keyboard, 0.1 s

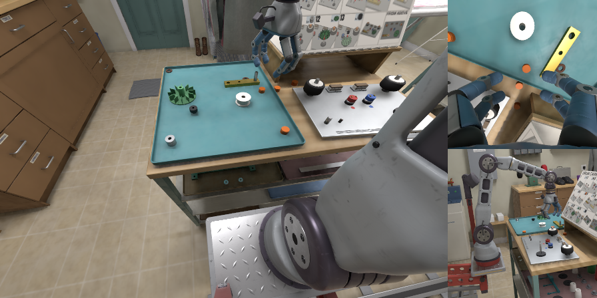R 143 227 466, 1 100 0, -57 1 82, 61, tips 18 -38 139, 18 39 139, -18 38 139, -18 -38 138. Base. Camera 317, 0 81 58, 100 0 0

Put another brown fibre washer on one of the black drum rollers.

> a8 f2 w9 q7 x1
